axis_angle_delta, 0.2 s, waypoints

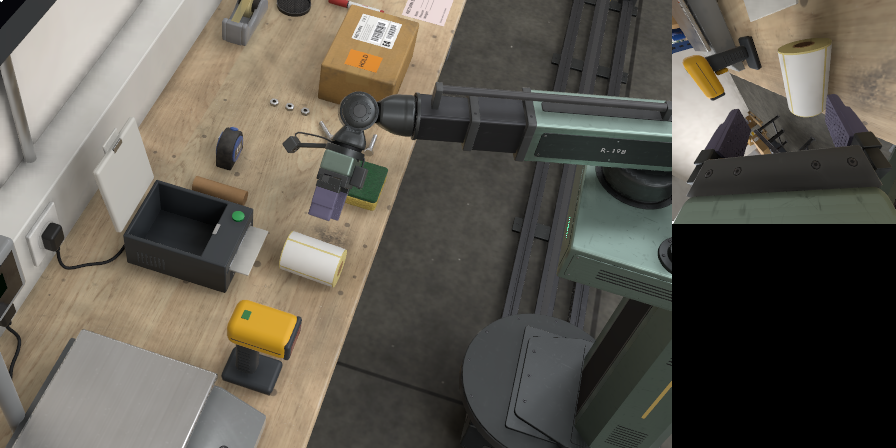R 576 294 1024, 2 75 -66, -2 -66 -75, 94. Camera 374 1249 2213, 12 -61 -78, -95 -30 10

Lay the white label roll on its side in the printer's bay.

position: 0.1 1.6 -2.3; rotation: -1.00 0.03 0.00 10.3
